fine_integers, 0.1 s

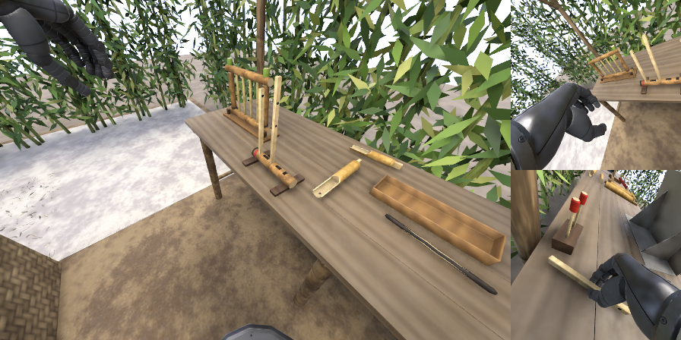R 351 -799 19, 7 -16 -99, -91 -42 1, 8, tips 16 32 124, 21 56 126, 4 54 126, -13 53 122, -27 51 110. L 462 297 413, 25 -4 -97, -95 17 -26, 35, tips 15 -22 125, 21 -71 125, 4 -72 125, -13 -72 121, -28 -74 110. Base. Camera 164 4 489, 73 5 -68, 6 -100 -1
35085,-79862,1935,25569,-16363,2156,758,1564,3229,12441,2075,5573,12574,377,5400,12581,-1274,5318,12162,-2747,5050,10960,46186,29716,41300,-18962,22699,-2915,3467,1507,-2171,12466,2108,-7106,12542,373,-7169,12492,-1261,-7166,12126,-2752,-7373,10955,0,0,0

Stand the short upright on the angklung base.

35069,-79868,3440,25561,-16371,2160,0,1565,4129,12241,2041,4929,12379,406,5022,12420,-1256,5336,12138,-2743,5033,10955,46163,29728,41309,-18971,22706,-2928,3491,1518,-2156,12439,2111,-7102,12544,376,-7174,12489,-1257,-7127,12195,-2758,-7387,10955,-20,-10,0
